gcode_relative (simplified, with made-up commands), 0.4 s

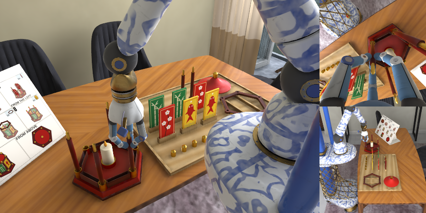R 319 298 900, 2 0 -100, 86 51 2, 8, tips 0 -12 145, 10 6 146, -11 6 146. Base. Camera -162 483 1366, 71 -42 -57, -52 -86 -1

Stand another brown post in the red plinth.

G91 G1 X0.0 Y0.0 Z1.3 A0.0 B0.0 C0.0 S8.2
M100 (thumb) 0.0 -17.2 9.1
M100 (index) 21.9 10.3 14.0
M100 (middle) -22.5 12.9 15.1
